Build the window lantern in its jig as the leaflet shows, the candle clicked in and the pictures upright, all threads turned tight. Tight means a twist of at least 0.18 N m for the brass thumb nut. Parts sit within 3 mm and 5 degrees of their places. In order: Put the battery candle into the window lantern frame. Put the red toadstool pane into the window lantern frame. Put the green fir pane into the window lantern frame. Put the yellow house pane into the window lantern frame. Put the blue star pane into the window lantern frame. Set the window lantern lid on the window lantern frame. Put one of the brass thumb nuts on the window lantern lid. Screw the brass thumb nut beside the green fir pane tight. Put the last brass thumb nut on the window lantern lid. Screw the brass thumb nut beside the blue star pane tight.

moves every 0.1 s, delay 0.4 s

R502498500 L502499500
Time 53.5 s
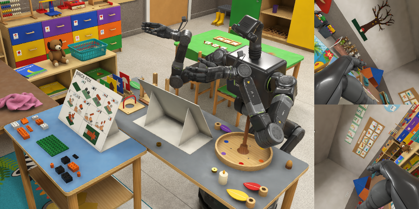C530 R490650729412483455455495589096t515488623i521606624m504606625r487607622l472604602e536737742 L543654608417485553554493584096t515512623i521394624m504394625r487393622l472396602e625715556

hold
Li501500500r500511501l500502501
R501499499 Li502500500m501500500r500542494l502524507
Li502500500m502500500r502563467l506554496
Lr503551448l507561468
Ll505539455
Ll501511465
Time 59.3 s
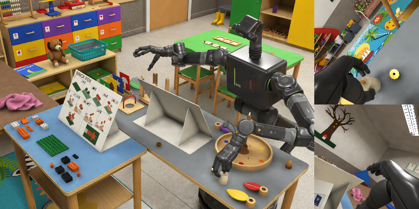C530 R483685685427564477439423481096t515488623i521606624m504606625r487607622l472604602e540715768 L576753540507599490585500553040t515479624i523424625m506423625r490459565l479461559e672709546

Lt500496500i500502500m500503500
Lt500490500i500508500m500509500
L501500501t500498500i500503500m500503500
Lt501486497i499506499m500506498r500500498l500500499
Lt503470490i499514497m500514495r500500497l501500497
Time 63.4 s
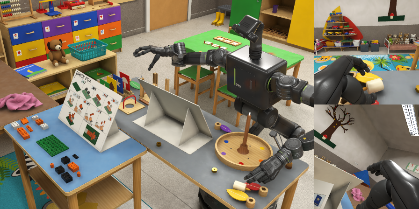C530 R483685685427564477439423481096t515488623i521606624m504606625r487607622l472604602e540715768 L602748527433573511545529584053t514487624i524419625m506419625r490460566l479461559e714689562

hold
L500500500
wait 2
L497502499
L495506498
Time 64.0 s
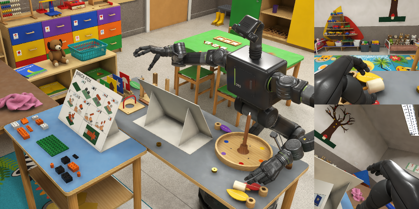C530 R483685685427564477439423481096t515488623i521606624m504606625r487607622l472604602e540715768 L602749527433573511545529584054t514487624i524419625m506419625r490460566l479461559e714689562

L491511497
L488515497501500500500t501499500
L487515498i500501500m500501500
L488513500t500498500i500503500m500502500
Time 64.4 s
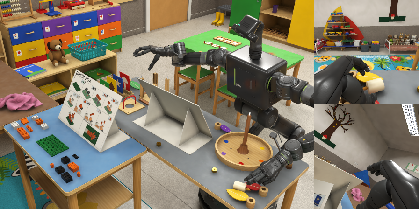C530 R483685685427564477439423481096t515488623i521606624m504606625r487607622l472604602e540715768 L601750526433573511545529584054t514487624i524419625m506419625r490460566l479461559e713690561

L489511501t500496500i500502500m500501500
L492509502t500492499i500504500m500503500r500499498l500499498
L494506502t500499500i500501500m500501500r500499500l500500501
L496503501t500502500m500501500l500500501
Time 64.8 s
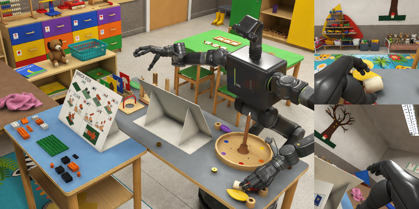C530 R483685685427564477439423481096t515488623i521606624m504606625r487607622l472604602e540715768 L596756526433573512546528584052t515486624i524420625m506419625r490460566l479461559e707693556

hold
L500500501
hold
hold
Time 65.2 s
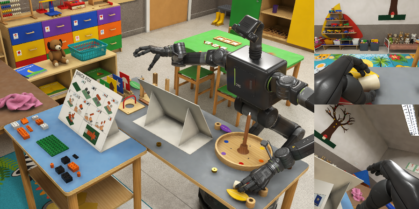C530 R483685685427564477439423481096t515488623i521606624m504606625r487607622l472604602e540715768 L593759526433573512545528585046t515483624i524422625m506421625r490460565l479461560e703694554

L500499500t500497500i500503500m500502500
L500500500t500492500i500508500m500508500
Lt500488500i500511500m500512500
Lt500493500i500507500m500508500
Lt500497499i499500500m500501499l500500499
Lt501492498i499502499m500501498r500500497l500500497
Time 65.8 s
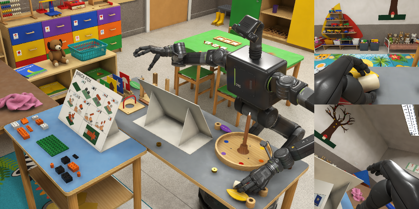C530 R483685685427564477439423481096t515488623i521606624m504606625r487607622l472604602e540715768 L593760526433573512545528585042t515482624i524425625m506424625r490459566l479461560e703694554

Lt501487497i499504499m500504498l501500497
Li499506499r500500497
Lt500492498r500500497l501499497
L500498500t500491498m499505499
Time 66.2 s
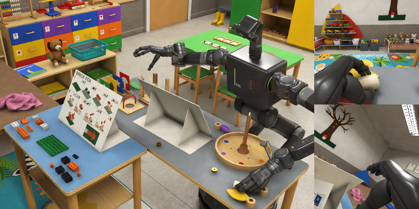C530 R483685685427564477439423481096t515488623i521606624m504606625r487607622l472604602e540715768 L593760526433573512545528584034t515477624i523429625m507427625r490459565l479461559e703694554

L500494500t500493499r500500497l500500498
L500488500499500499500t501492499i500505499r500500497l500500498
L498483500498500496500l500500498
L497481502496499493500m500503499r500499497l500499498
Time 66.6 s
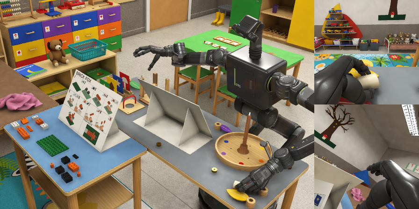C530 R483685685427564477439423481096t515488623i521606624m504606625r487607622l472604602e540715768 L593760526433573512545528585033t515476624i523429625m507428625r490459561l479460555e703694554

L496481503496499491500
L494479504494499486500
L491475505492499480500t501490498r499499499l500499499
L489473507490499475500
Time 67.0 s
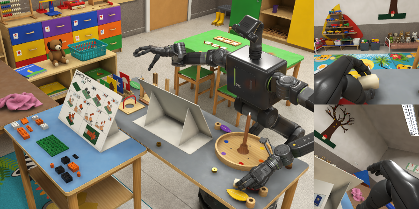C530 R483685685427564477439423481096t515488623i521606624m504606625r487607622l472604602e540715768 L592754526437577509546528584033t515477624i524430625m506429625r491459558l479460553e705693555

L487474508489498471500r499499499
L485477509487498469500t501489498i499506499m500504500r500499499e450492478
L484486509487498469500t501487497m500505499
L482496509486497469500i499507499
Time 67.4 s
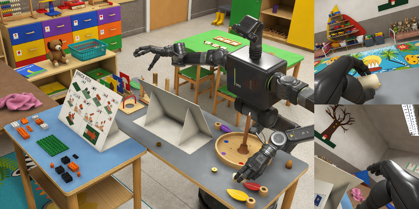C530 R483685685427564477439423481096t515488623i521606624m504606625r487607622l472604602e540715768 L590745527459591498551525582033t515477624i524429625m506428625r490458556l478459551e700693552

L480509510487497469500t501486497i499509498m500507498
L479517511486497470500
L479524510486497470500t500490498i500507499m500506499
L479525510487497471500m500505499
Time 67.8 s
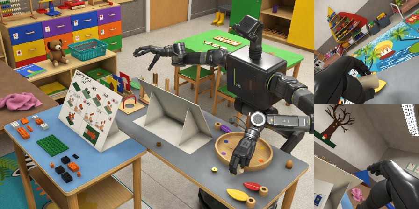C530 R483685685427564478439423481096t515488623i521606624m504606625r487607622l472604602e540715768 L585739530502598480558515580032t515476624i523429625m506428625r490457556l478458551e676689544

L481523510488498474500i500506499e432507516
L485519509490499478500t501490498e445507518
L491513506493499485500e463507514
L495508503496499492500
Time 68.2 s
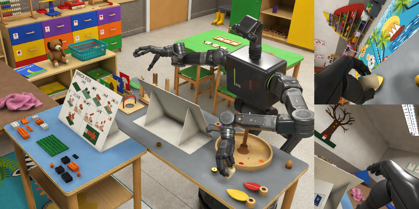C530 R483685685427564478439423481096t515488623i521606624m504606625r487607622l472604602e540715768 L577748534543582463559505581032t515477624i524430626m506429626r490457556l478458551e644691545

L499503501498500497500
L500500500
hold
hold
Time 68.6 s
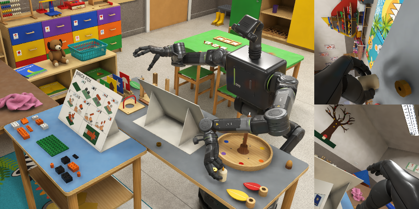C530 R483686685427564477439423481096t515488623i521606624m504606625r487607622l472604602e540715768 L573754536562565456558500581032t515477624i524430626m506429626r490457556l478458551e627694551

L501500500
L502502500501500501500
L502505500501500502500
L502507499501500503500
L502508499501500503500
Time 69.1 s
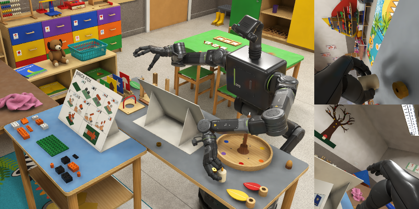C530 R483685685427564477439423481096t515488623i521606624m504606625r487607622l472604602e540715768 L573754536562564455558500581032t515477624i524430626m506429625r490457556l478458551e626694551

L501507499501500503500
L501506500
L501504500500500501500t501493499i499504499m500503499
Lt500498500i500502500m500501500
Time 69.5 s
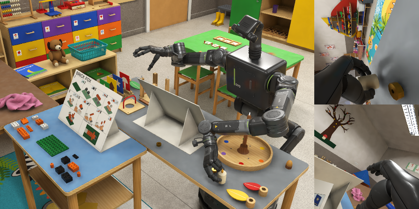C530 R483685685427564477439423481096t515488623i521606624m504606625r487607622l472604602e540715768 L573757536560567456558501581032t515477624i524430626m506429626r490457556l478458551e627695551

Lt500501500i500499500m500499500
Lt500501500
Lt500501500i500498500m500498500
Lt500502500i500497500m500497500
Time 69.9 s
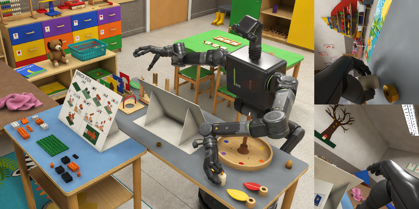C530 R483685685427564477439423481096t515488623i521606624m504606625r487607622l472604602e540715768 L573759536559568456558501581033t515477624i524430626m506429625r490457556l478458551e628697551

Lt500506500i500493500m500494500r500501501l500501501
Lt500507500i500493500m500494500r500503503l501502503
Lr500502506l501502505
Lr500501504l500501504
Lr500500503
